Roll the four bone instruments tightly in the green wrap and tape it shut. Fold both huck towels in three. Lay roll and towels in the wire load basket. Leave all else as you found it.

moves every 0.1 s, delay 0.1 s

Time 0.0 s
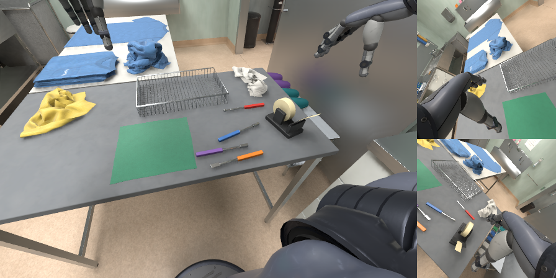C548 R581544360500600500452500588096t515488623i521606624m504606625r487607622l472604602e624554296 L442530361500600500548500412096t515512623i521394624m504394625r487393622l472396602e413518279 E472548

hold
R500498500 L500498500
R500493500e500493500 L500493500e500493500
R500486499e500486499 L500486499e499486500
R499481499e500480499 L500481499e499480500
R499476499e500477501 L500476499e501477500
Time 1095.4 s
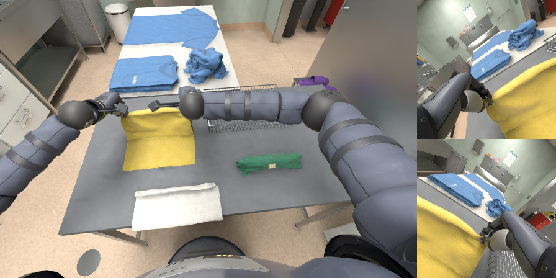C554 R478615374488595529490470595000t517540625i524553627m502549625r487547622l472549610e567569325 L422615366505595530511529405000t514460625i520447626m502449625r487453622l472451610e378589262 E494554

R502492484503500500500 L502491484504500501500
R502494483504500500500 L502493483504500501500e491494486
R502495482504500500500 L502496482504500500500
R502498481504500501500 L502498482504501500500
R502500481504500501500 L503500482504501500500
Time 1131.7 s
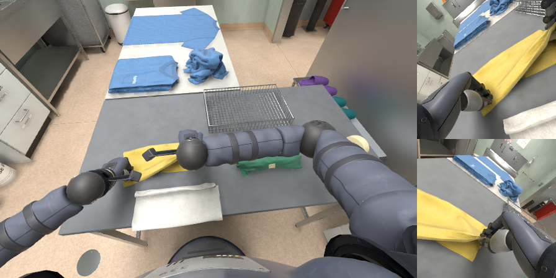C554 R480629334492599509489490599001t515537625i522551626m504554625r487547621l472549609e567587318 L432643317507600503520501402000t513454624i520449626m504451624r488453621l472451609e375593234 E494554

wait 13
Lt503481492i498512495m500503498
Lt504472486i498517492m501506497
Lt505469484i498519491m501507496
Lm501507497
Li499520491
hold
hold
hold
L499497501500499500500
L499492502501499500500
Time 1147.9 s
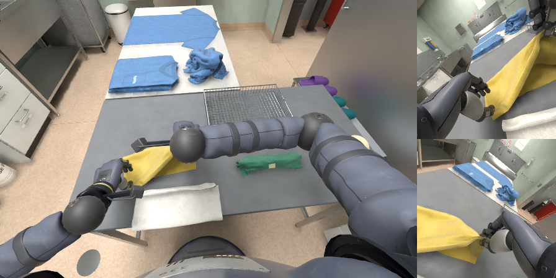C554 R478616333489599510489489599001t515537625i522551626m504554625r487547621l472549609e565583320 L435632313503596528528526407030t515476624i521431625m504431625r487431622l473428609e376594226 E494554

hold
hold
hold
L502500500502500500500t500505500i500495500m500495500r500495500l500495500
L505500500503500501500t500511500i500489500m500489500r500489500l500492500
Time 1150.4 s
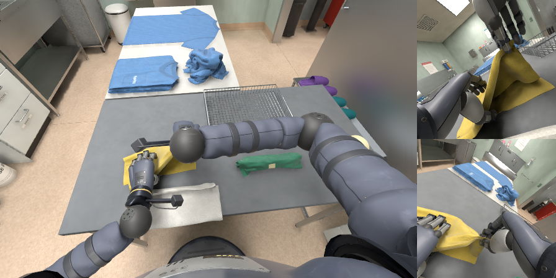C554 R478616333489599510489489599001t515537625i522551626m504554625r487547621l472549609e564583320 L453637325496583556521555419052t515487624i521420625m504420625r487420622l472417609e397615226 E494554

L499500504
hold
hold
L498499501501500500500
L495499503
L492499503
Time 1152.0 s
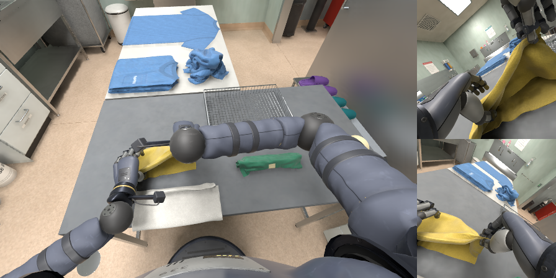C554 R478616333489599510489489599001t515537625i522551626m504554625r487547621l472549609e565583320 L440636326496582557521556420052t515487624i521420625m504420625r487420622l472417609e386605224 E494554

L491498497
L493499498
L495500498
hold
L500499500
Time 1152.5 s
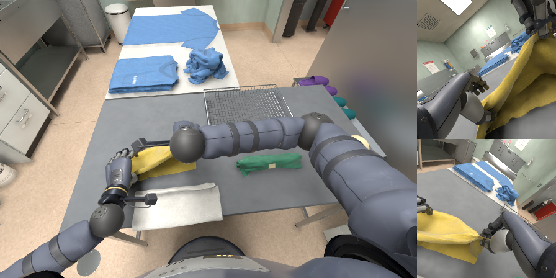C554 R478616333489599510489489599001t515537625i522551626m504554625r487547621l472549609e565583320 L436635324496582557521556420052t515487624i521420625m504420625r487420622l472417609e383602223 E494554

hold
hold
L500500500
Lt500495500i500504500m500504500r500504500l500505500
L499502499499500500500t500494500i500505500m500505500r500505500l500506500
L499503499498500500500i500505500m500505500r500505500l500506500
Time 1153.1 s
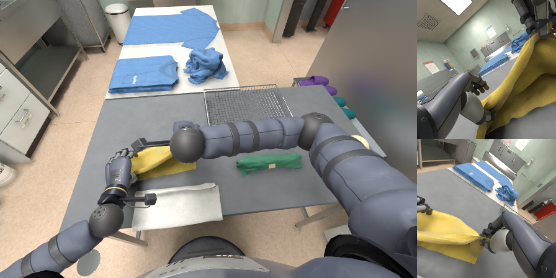C554 R478616333489599510489489599001t515537625i522551626m504554625r487547621l472549609e564583320 L436635324496583556521556420046t515483624i521423625m504423625r487423622l472421609e383602223 E494554

L500503499498500500500t500496500i500505500m500505500r500506500l500506500
L501502498498500500500t500496500i500505500m500505500r500506500l500506500
L501502498497500499500i500505500m500505500r500506500l500506500
L500502498t500497500i500505500m500505500r500506500l500505500
L500502498498500500500t500496500i500505500m500505500r500506500l500505500
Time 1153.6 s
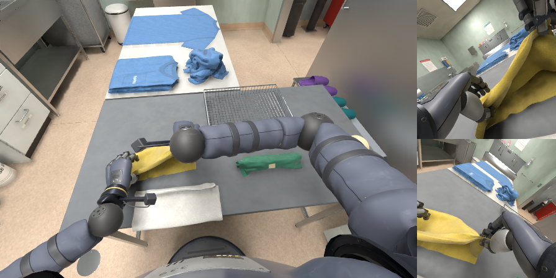C554 R478616333489599510489489599001t515537625i522551626m504554625r487547621l472549609e564583320 L436637323497585553521552417033t515478624i521430625m504430625r487431622l472430609e383602223 E494554

L501502497497500500500i500505500m500505500r500506500l500505500
L501501497t500496500i500505500m500505500r500506500l500505500
L501502497498500499500t500496500i500505500m500505500r500506500l500505500
L501502498498500499500t500496500i500505500m500505500r500506500l500505500
L500501498498500499500t500496500i500505500m500505500r500506500l500505500
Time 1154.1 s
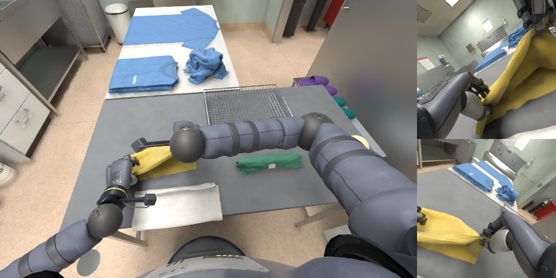C554 R478616333489599510489489599001t515537625i522551626m504554625r487547621l472549609e564583320 L437638322498587549522548415019t515473624i521438625m504438625r487441622l472438609e382601223 E494554

L500501497t500495500i500505500m500505500r500506500l500505500
L501502497499500500500t500495500i500505500m500505500r500506500l500505500
L501502497t500495500i500506500m500505500r500506499l500505500
L501501497t500495500i500506500m500505500r500506499l501505500
L501501498t500495500i500506500m500505500r500505500l501505500
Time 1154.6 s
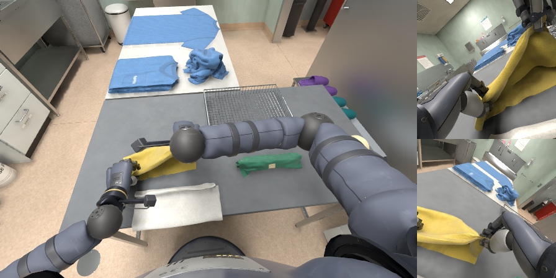C554 R478616333489599510489489599001t515537625i522551626m504554625r487547621l472549609e564583320 L437639320498588548522547415005t516466624i521446626m504446625r487450621l472446609e382601223 E494554

L501501498t499495500i500506499m500505500l500505500
Lt499495500i500506499m500505500l500504500
Lt500494500m500505500
Lt500493500
Lt501489497i499506498m500503498
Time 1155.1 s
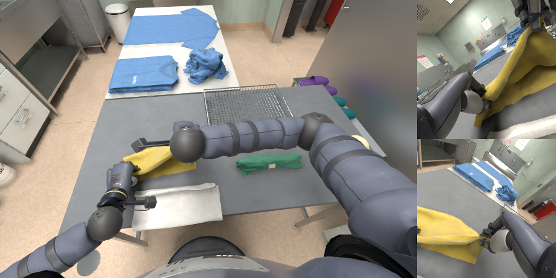C554 R478616333489599510489489599001t515537625i522551626m504554625r487547621l472549609e564583320 L437639320498588548522547415000t515464626i522450626m504452626r487453622l472451609e382601222 E494554

Lt502477491i498513495m500507496
Lt503466484i497518492m501510495
Lt504464483i497520491m501510495
hold
hold
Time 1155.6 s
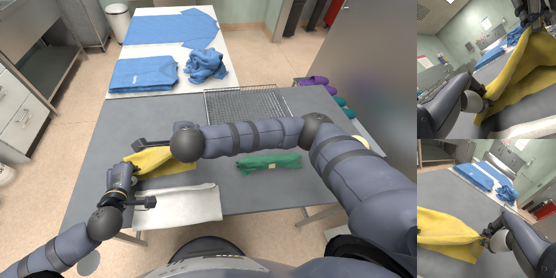C554 R478616333489599510489489599001t515537625i522551626m504554625r487547621l472549609e564583320 L437639320498588548522547415000t516462626i522451625m503454625r487453622l472451609e382601222 E494554

hold
R502496503500499501500 L498495503499500500500e495496507
R504493506501499502500 L497489507498501499500
R506491509502500502500 L497484511496502499500
R507490511503500501500 L496480512495503499500
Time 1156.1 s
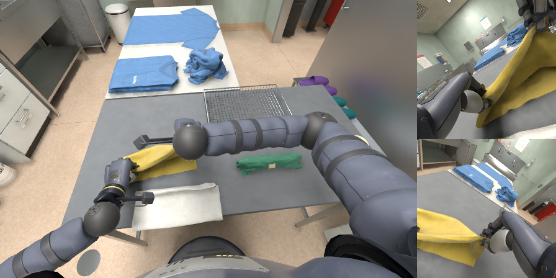C554 R479614335487599511489488599001t515537625i522551626m504554625r487547621l472549609e567581320 L437635322500589545521544413000t516462626i522450625m503454625r487453622l472451609e380599226 E494554

R507489513503500501500 L496478513495503499500
R507488513504500501500 L496478513494503499500
R506488513504500501500 L496479513494503499500
R506488513504500501500 L496479513495503499500
R505487513503500501500 L496479513495502499500
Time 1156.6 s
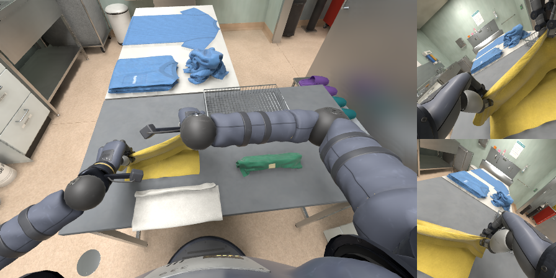C554 R482608342485597517488481597001t515537625i522551626m504554625r487547621l472549609e571578321 L435623329504593536517535408000t516461625i522450626m503454625r487453622l472451609e375593236 E494554

R505485511503500501500e506489503 L496478513495502499500
R506484510503501500500 L496479513494503499500
R506484509503501500500 L496479514494503499500
R506484508503500500500 L496479514495502499500
R506483508503500500500 L497479513495502499500
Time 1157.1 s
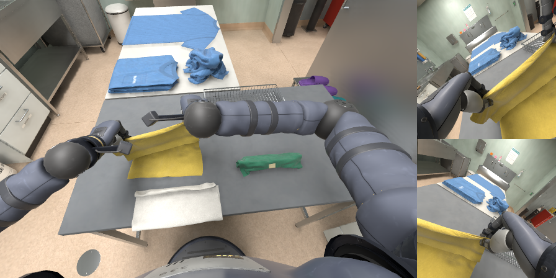C554 R483600347484596522488476596001t515537625i522551626m504554625r487547621l472549609e574573322 L435611336509596526513525404000t516461625i522450626m503454625r487453622l472451609e374589247 E494554

R506482508502501500500 L498479512e499491518
R506483508502501500500 L499478511500501500500
R506483508503501500500 L500479510502501501500
R506483508503500500500 L500479510503500501500
R507484508503500499500 L501478510503499501500
